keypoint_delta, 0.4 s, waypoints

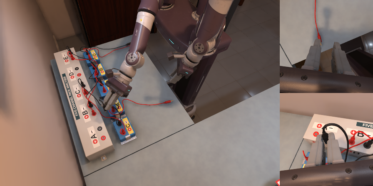R -135 672 371, -53 58 -62, -76 0 65, 11. L 159 672 519, -33 94 4, 13 0 99, 25. Base. Camera 870, 0 84 54, 100 0 0

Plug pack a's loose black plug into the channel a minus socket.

R467530457491500506508500492 L499501499501499500501499500 B500500500
